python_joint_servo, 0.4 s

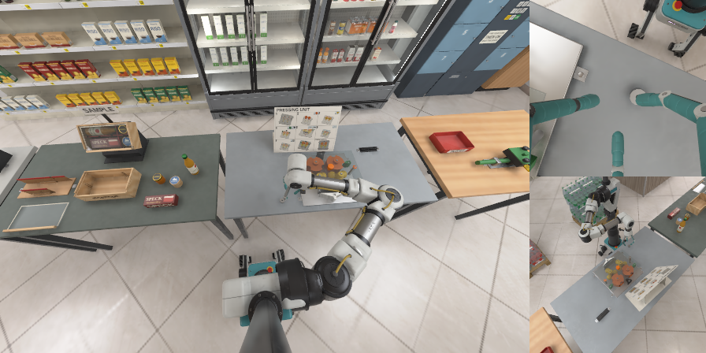R joints 81 58 -79 133 88 -96 -6, 448 -201 100, 0 -1 -100, 15 99 -1, 51, tips 0 -32 199, 28 16 200, -27 16 199. Torso joints 366. Base. Camera 67 -17 1013, 48 -6 -87, -12 -99 0
arm.servo_j([1.421, 1.004, -1.373, 2.327, 1.529, -1.682, -0.105])
arm.gripper.move(0.051)
arm.move_thumb(0.000, -0.032, 0.199)
arm.move_index(0.028, 0.016, 0.200)
arm.move_middle(-0.027, 0.016, 0.199)
torso.move(0.366)
base.move(0.000, 0.000, 0.000)

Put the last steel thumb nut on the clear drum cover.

arm.servo_j([1.343, 0.932, -1.473, 2.334, 1.383, -1.607, -0.322])
arm.gripper.move(0.050)
arm.move_thumb(0.000, -0.031, 0.199)
